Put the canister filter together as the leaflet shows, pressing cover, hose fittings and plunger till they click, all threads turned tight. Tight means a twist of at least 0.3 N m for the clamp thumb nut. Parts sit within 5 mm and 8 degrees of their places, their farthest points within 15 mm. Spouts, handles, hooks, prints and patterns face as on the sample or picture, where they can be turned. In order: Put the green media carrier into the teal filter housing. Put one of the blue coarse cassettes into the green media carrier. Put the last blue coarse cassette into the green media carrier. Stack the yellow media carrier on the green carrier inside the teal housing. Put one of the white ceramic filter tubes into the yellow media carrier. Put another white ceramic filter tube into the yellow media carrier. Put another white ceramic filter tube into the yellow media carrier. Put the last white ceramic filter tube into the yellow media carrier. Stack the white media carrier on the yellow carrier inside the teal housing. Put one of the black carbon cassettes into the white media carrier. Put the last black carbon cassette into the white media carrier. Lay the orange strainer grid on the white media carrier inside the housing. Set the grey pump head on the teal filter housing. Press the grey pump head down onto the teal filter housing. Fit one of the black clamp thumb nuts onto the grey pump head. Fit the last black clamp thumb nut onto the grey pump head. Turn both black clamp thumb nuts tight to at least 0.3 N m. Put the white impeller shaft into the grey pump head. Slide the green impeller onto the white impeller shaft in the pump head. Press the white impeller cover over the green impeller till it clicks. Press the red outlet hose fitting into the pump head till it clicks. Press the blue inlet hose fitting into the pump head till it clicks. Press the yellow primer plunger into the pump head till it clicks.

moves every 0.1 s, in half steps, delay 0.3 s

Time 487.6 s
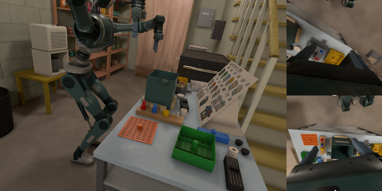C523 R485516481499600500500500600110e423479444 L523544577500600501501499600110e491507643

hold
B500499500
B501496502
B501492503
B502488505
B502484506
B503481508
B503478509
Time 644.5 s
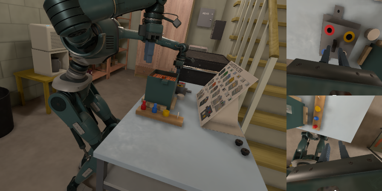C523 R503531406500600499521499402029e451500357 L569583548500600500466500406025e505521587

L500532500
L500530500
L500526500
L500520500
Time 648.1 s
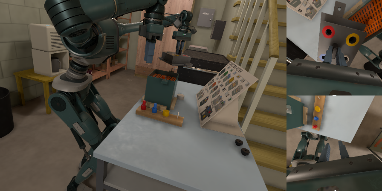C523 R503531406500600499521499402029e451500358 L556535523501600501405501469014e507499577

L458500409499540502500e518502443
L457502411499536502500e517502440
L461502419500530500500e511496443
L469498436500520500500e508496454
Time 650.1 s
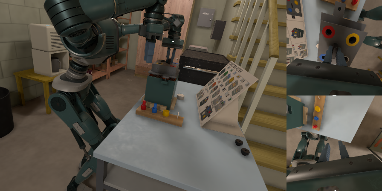C523 R503531406500600499521499402029e451500358 L538545484502600501405501531014e514502555

hold
L502520505
hold
hold
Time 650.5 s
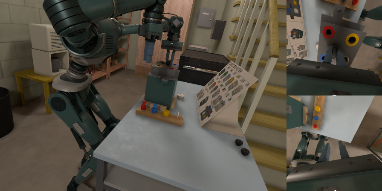C523 R502531406500600499521499402029e451500357 L538547484502600501405502531014e515503555

L502526505
L502532505
L502536505
L502540505
L502542505
L502538505
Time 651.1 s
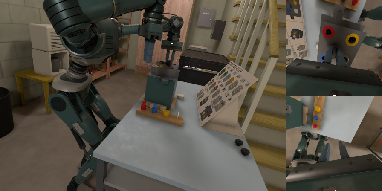C523 R502531406500600499521499402029e451500358 L538547484502600501405502531014e515503555

hold
hold
L502538505
L502540505
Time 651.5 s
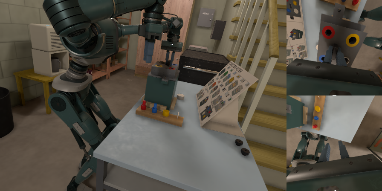C523 R502531406500600499521499402029e451500358 L538548484502600500405502531014e515504555

L502540505
hold
hold
L501518503501498503500
L499506502500500500510
L500502500500500500507
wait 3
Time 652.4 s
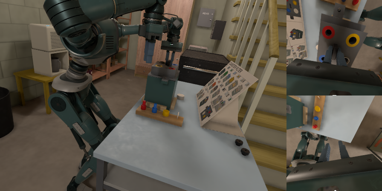C523 R503532406500600499521499402029e451500358 L538548484503600500405503531019e515504556

hold
hold
hold
hold
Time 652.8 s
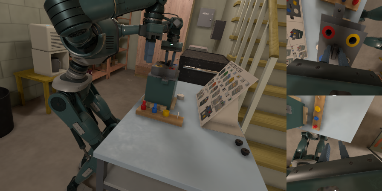C523 R503531406500600499521499402029e451500358 L538548484502600500405502531024e515504556

L500482500
L499464502
L502452505
L507452515500498500500
L519466543500492500500
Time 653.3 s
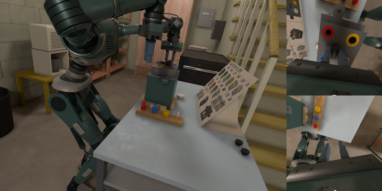C523 R503531406500600499521499402029e451500358 L538547484502600500405502531021e515503555

L532488573499482502492
L537514587499472502500
L536536586501468503500
L530556572502470501500
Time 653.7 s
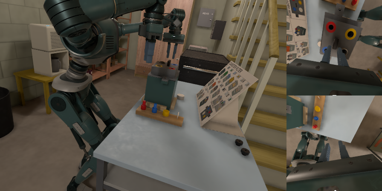C523 R503531406500600499521499402029e451500358 L540538488502600500404502529021e513499558

L521570556502474501500
L512562532500484500500
L506546513500494500500
L501524503500498500500
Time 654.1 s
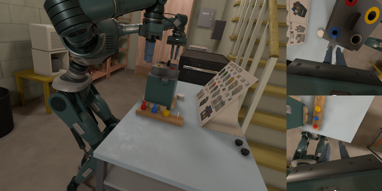C523 R503531406500600499521499402029e451500358 L547544506501600500400501507013e511504571

hold
hold
hold
L501510498
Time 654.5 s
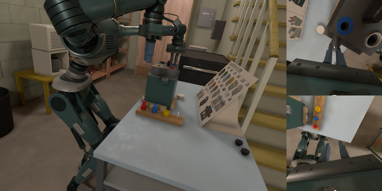C523 R503531406500600499521499402029e451500358 L549555511501600500400501499013e510509575

L501518498
L500524500
L500524500e499502502
L498530499
L500540500
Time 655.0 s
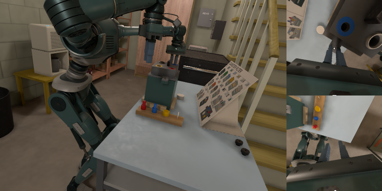C523 R503531406500600499521499402029e451500358 L549557510501600500400501499013e510510575

L499546502
L499546502
L500540500
hold
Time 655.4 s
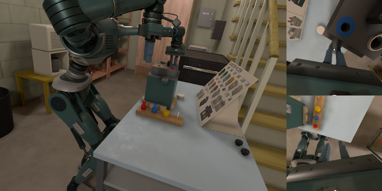C523 R502531406500600499521499402029e451500358 L549558510503600501400503499013e510510575

L498532499
hold
L500532500
L500540500
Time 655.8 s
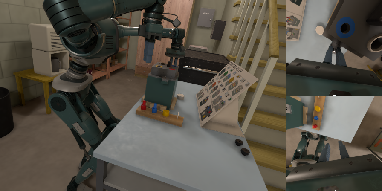C523 R502531406500600499521499402029e451500358 L549560510501600500400501499013e511511575

L498548499
L498550499
hold
hold
L500526500
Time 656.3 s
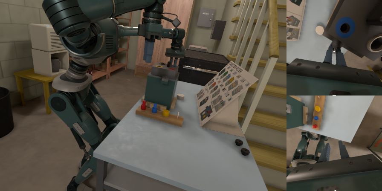C523 R502531406500600499521499402029e451500358 L549561510501600500400501499013e510511575

L500502500
L500478500
L500460500
L500468500
hold
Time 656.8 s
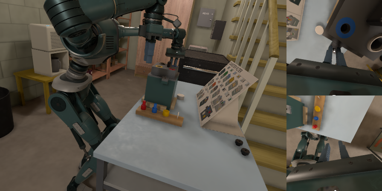C523 R503532406500600499521499402029e451501358 L549560510500600501400500499013e511511575

L500500500
hold
R501502498500500500512 L497498501
R507510486 L491492514500498500500
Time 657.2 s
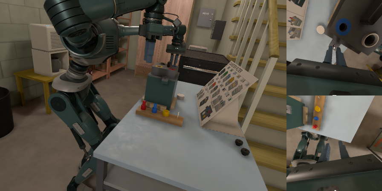C523 R503531406500600499521499402029e451500358 L549555510501600500400501499013e510508575

R517522470 L481482531
R528538450499506497500 L466470554497494497500
R536550434498512495500 L454464571493490495500
R538556428496516494500 L450464578491488495500
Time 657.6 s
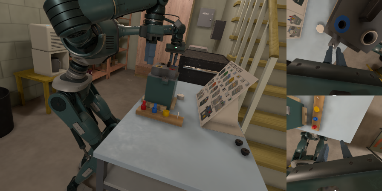C523 R504533404500600499521499402041e451501357 L548554513501600500400501499013e510508576

R540556427494518494500 L450462578492486493500
R541558425493520491500 L450462578492484493500
R541558425493522489500 L448464577489484494500
R541556425494526487500 L446462576489486496500
